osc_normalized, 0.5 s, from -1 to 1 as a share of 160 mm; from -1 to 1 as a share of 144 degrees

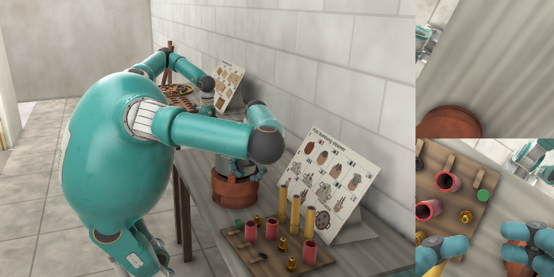R 358 -197 195, -14 -3 -99, -55 84 5, 28, tips 0 -23 130, 12 22 131, -12 22 131. L 363 245 191, 0 2 -100, 87 50 1, 126, tips 0 95 132, 12 -93 134, -12 -93 134. Base. Camera -85 -1190 769, 28 89 -37, 95 -30 -2

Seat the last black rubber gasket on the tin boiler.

[-0.060, -0.631, -0.278, -0.010, 0.033, 0.051, 0.55, 0.000, 0.000, 0.000, 0.000, 0.000, 0.000, 0.000, 0.000, 0.000, 0.000, 0.000, 0.000, 0.000, 0.000, 0.000, -1.00, 0.000, 0.000, 0.000, 0.000, 0.000, 0.000, 0.000, 0.000, 0.000, 0.000, 0.000, 0.000]
